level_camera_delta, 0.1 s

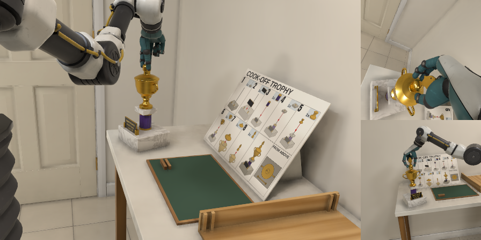R -96 223 1135, 0 100 0, 0 0 100, 27, tips 8 26 124, 32 65 125, 11 71 125, -10 42 62, -21 40 55. Base. Camera 498, 2 34 94, 100 -6 0

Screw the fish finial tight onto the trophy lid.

R500500500500500500481t503516498i496490499m501491499r500500500l500500500 B500500500
